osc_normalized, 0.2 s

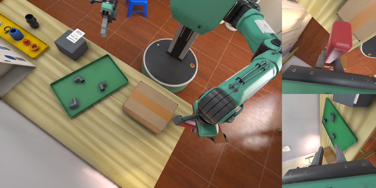R 600 -295 155, 82 34 -45, -38 -26 -89, 34. L 768 278 215, -3 21 -98, -83 -56 -9, 22. Base. Camera 1000 103 767, -36 -11 -92, -54 83 12

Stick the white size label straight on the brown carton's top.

[-0.047, -0.099, 0.005, 0.089, 0.032, -0.094, 0.38, 0.014, -0.022, -0.025, 0.151, 0.073, -0.145, 1.00, 0.000, 0.000, 0.000]
